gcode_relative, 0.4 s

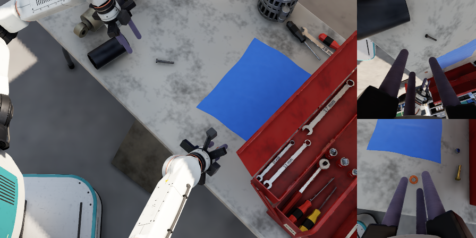R 709 212 71, 51 47 -73, 76 15 63, 38. L 424 549 148, 38 -24 -89, 78 59 18, 55. Camera 539 -141 1309, 3 34 -94, 100 0 4

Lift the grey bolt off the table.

T1 G91 G1 X8.8 Y20.5 Z-11.9 A0.6 B-1.2 C-1.7 S37.5
T2 G91 G1 X20.1 Y7.1 Z-20.3 A6.9 B4.4 C-9.2 S45.6
